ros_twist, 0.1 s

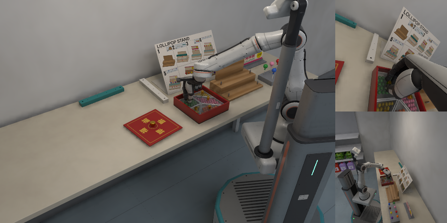R 320 457 56, 4 0 -100, 100 6 4, 7, tips 21 51 176, 34 79 178, 9 79 177, -14 61 80, -31 59 73. Base. Camera -1148 765 1045, 80 -10 -58, -12 -99 1

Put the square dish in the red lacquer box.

twist: {linear: {x: 0.000, y: -0.001, z: 0.023}, angular: {x: 0.00, y: 0.00, z: 0.00}}
gripper: {position: 0.011}
thumb: {thumb_x: 0.000, thumb_y: -0.015, thumb_z: 0.000}
index: {index_x: 0.002, index_y: 0.021, index_z: 0.002}
middle: {middle_x: 0.000, middle_y: 0.011, middle_z: 0.000}
ring: {ring_x: 0.000, ring_y: 0.000, ring_z: 0.000}
little: {little_x: 0.000, little_y: 0.000, little_z: 0.000}
cmd_vel: {linear: {x: 0.000, y: 0.000}, angular: {z: 0.00}}
